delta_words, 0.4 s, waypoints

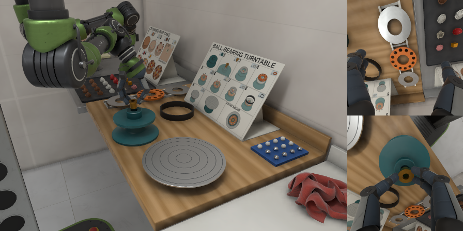R -142 382 884, -3 100 0, -98 -3 18, 24, tips 0 -21 145, 12 20 147, -12 21 147. L -196 349 1226, 0 100 0, -18 0 98, 126, tips 0 86 139, 12 -85 140, -12 -85 140. Base. Camera 522, 0 45 89, 100 0 0

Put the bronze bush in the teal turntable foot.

R right 1 down 7 tipleft 1 close 15t500514495i500488496m500489497 L right 0t500500499i500500500m500500500 B500500500
